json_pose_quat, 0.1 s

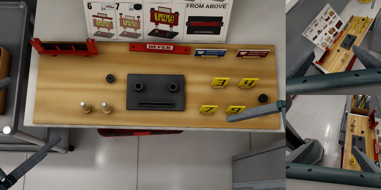R 463 -240 278, -6 71 -71, 100 4 -5, 128. L 524 165 401, 60 -46 -65, -74 -62 -25, 128. Base. Camera 397 -61 1040, 24 2 -97, -1 -100 -3
{"right": {"position": [0.463, -0.240, 0.278], "rotation": [0.292, -0.648, -0.659, -0.248], "gripper": 0.128}, "left": {"position": [0.524, 0.165, 0.401], "rotation": [0.064, 0.801, -0.430, 0.412], "gripper": 0.128}, "base": [0.000, 0.000, 0.000]}

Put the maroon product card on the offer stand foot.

{"right": {"position": [0.478, -0.257, 0.258], "rotation": [0.287, -0.650, -0.661, -0.242]}, "left": {"position": [0.523, 0.165, 0.401]}}
